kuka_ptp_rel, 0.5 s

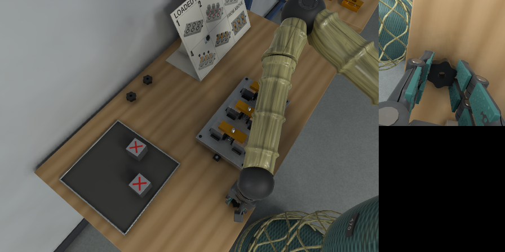R joints 97 24 71 133 -96 -74 25, 444 44 7, 0 -1 -100, 99 -11 0, 35. Torso joints 621. Base. Camera 497 288 855, 24 -40 -88, -84 -55 2

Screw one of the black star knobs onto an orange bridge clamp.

PTP_REL {A1 3.49, A2 5.57, A3 2.14, A4 0.66, A5 4.80, A6 -1.32, A7 -30.53}
GRIP(24.7)
SET_torso({t1 1.7})
